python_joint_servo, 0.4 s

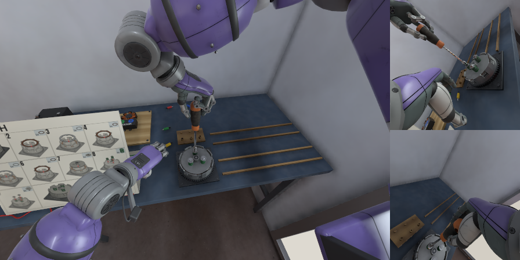R joints 140 15 -120 103 103 -100 158, 443 -102 267, 0 0 -100, 13 -99 0, 28, tips 13 25 124, 24 67 125, 6 68 125, -10 43 56. L joints 23 31 -33 132 17 -60 -5, 408 48 95, 41 -3 -91, -59 75 -29, 70, tips 15 -4 125, 21 -89 125, 4 -89 125, -12 -90 122. Torso joints 489. Base. Camera 131 -20 540, 65 -17 -74, -25 -97 0
right.servo_j([2.441, 0.261, -2.098, 1.790, 1.804, -1.741, 2.749])
right.gripper.move(0.028)
right.move_thumb(0.013, 0.025, 0.124)
right.move_index(0.024, 0.067, 0.125)
right.move_middle(0.006, 0.068, 0.125)
right.move_ring(-0.010, 0.043, 0.056)
left.servo_j([0.399, 0.536, -0.575, 2.311, 0.299, -1.050, -0.092])
left.gripper.move(0.070)
left.move_thumb(0.015, -0.004, 0.125)
left.move_index(0.021, -0.089, 0.125)
left.move_middle(0.004, -0.089, 0.125)
left.move_ring(-0.012, -0.090, 0.122)
torso.move(0.489)
base.move(0.000, 0.000, 0.000)

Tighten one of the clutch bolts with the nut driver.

right.servo_j([2.502, 0.420, -2.093, 2.084, 1.470, -1.543, 2.327])
right.gripper.move(0.042)
right.move_thumb(0.015, 0.019, 0.124)
right.move_index(0.024, 0.075, 0.125)
right.move_middle(0.006, 0.075, 0.125)
right.move_ring(-0.010, 0.042, 0.061)
left.servo_j([0.402, 0.535, -0.575, 2.312, 0.299, -1.053, -0.092])
left.move_thumb(0.015, -0.005, 0.125)
left.move_index(0.021, -0.090, 0.125)
left.move_middle(0.004, -0.090, 0.125)
